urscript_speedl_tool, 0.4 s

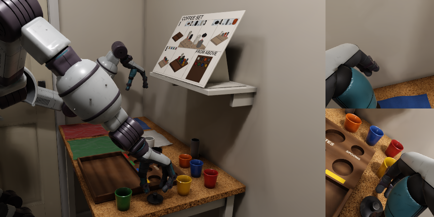R -9 515 860, 0 100 0, 89 1 45, 42, tips 22 27 153, 30 89 154, 6 89 155. L -148 307 1659, 0 100 0, -71 0 -71, 119, tips 21 13 152, 30 -130 154, 6 -130 154. Base. Camera 570, 1 26 97, 100 -4 0

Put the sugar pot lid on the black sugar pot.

speedl(in_tool([0.001, -0.001, 0.046, 0.00, 0.00, 0.00]), a=5) # right
rq_move(164) # right
set_thumb([0.000, 0.000, 0.000]) # right
set_index([0.000, 0.000, 0.000]) # right
set_middle([0.000, 0.000, 0.000]) # right
speedl(in_tool([0.000, 0.000, 0.000, 0.00, 0.00, 0.00]), a=5) # left
rq_move(0) # left
set_thumb([0.000, 0.000, 0.000]) # left
set_index([0.000, 0.000, 0.000]) # left
set_middle([0.000, 0.000, 0.000]) # left
set_base([0.000, 0.000, 0.000])
